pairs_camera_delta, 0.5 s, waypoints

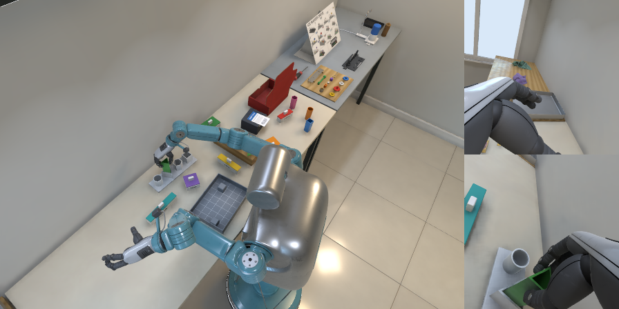R -335 45 1549, -1 60 80, -93 29 -23, 22, tips 15 25 124, 21 66 125, 4 58 126. L -351 283 975, -73 -5 68, 54 -66 53, 96, tips 15 12 123, 21 -106 124, 4 -106 125. Base. Camera 1381, 3 -61 -79

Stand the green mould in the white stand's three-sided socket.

R: position x=-1 y=+22 z=+29 grip=-15 thumb thumb_x=-2 thumb_y=+8 thumb_z=-2 index index_x=-1 index_y=-4 index_z=-1 middle middle_x=+1 middle_y=-5 middle_z=-2 | L: position x=+0 y=+0 z=+0 | base forward=+0 left=+0 turn_left=+0.0
